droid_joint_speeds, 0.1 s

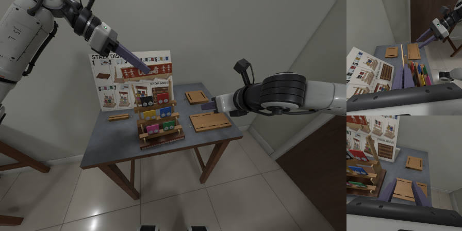R joints 100 56 -96 129 -126 64 65, 527 -151 946, 69 22 -69, 30 -95 0, 53. L joints 85 37 -50 80 -79 86 -28, 571 105 1077, 22 -67 -71, -95 -30 0, 3. Torso joints 275. Base. Head 1 44. Camera 152 1 1248, 72 1 -69, 1 -100 0

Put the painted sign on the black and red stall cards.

[0.00, 0.00, 0.00, 0.00, 0.00, 0.00, 0.00, 0.59, -0.10, 0.03, -0.02, 0.12, -0.03, -0.09, 0.03, 1.00, 0.000, 0.000, 0.000, 0.00, 0.00, 0.00]
